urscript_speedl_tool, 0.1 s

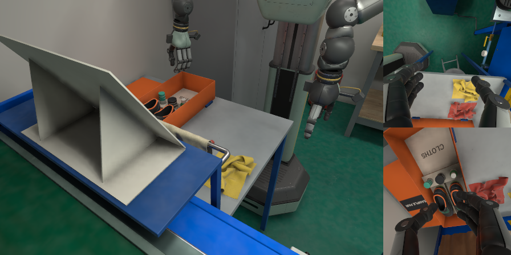R -86 449 1009, -19 98 0, 60 11 -79, 37, tips 0 -28 145, 23 27 147, 0 26 147, -23 27 146. L 350 491 632, -1 100 0, -59 -1 -81, 98, tips 0 59 145, 23 -56 147, 0 -56 147, -23 -56 147. Base. Camera 711, -3 61 79, 100 5 0

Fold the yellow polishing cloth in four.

speedl(in_tool([-0.001, 0.094, 0.014, -0.13, 0.08, -0.62]), a=5) # right
rq_move(187) # right
set_thumb([0.000, 0.000, 0.000]) # right
set_index([0.000, -0.013, 0.000]) # right
set_middle([0.000, 0.000, 0.000]) # right
set_ring([0.000, 0.000, 0.000]) # right
speedl(in_tool([-0.025, 0.027, 0.032, 0.00, 0.00, 0.00]), a=5) # left
rq_move(71) # left
set_thumb([0.000, 0.000, 0.000]) # left
set_index([0.000, 0.015, 0.000]) # left
set_middle([0.000, 0.015, 0.000]) # left
set_ring([0.000, 0.015, 0.000]) # left
set_base([0.000, 0.000, 0.00])
